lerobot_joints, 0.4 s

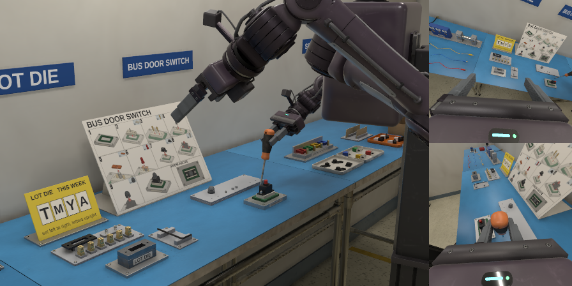R joints 75 95 -116 113 -10 31 -132, 399 -270 1069, 39 76 -52, 89 -46 0, 32. L joints 113 147 -68 132 -83 33 -99, 255 462 1328, 73 -22 -64, -16 -97 16, 110. Torso joints 919. Base. Camera -199 1287 1510, 44 -86 -26, -89 -46 0
{"right_j1.pos": 74.8, "right_j2.pos": 94.6, "right_j3.pos": -116.0, "right_j4.pos": 113.0, "right_j5.pos": -10.5, "right_j6.pos": 30.7, "right_j7.pos": -132.5, "right_grip.pos": 29, "left_j1.pos": 112.8, "left_j2.pos": 146.7, "left_j3.pos": -67.6, "left_j4.pos": 132.0, "left_j5.pos": -82.7, "left_j6.pos": 33.5, "left_j7.pos": -98.9, "left_grip.pos": 100, "t1.pos": 919.1, "forward.pos": 0.0, "left.pos": 0.0, "turn_left.pos": 0.0}

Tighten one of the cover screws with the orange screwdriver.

{"right_j1.pos": 74.3, "right_j2.pos": 93.9, "right_j3.pos": -116.4, "right_j4.pos": 112.3, "right_j5.pos": -9.5, "right_j6.pos": 30.6, "right_j7.pos": -132.5, "right_grip.pos": 27, "left_j1.pos": 112.8, "left_j2.pos": 146.6, "left_j3.pos": -67.6, "left_j4.pos": 132.0, "left_j5.pos": -82.6, "left_j6.pos": 33.4, "left_j7.pos": -98.9, "left_grip.pos": 100, "t1.pos": 919.1, "forward.pos": -0.1, "left.pos": -0.1, "turn_left.pos": 0.0}
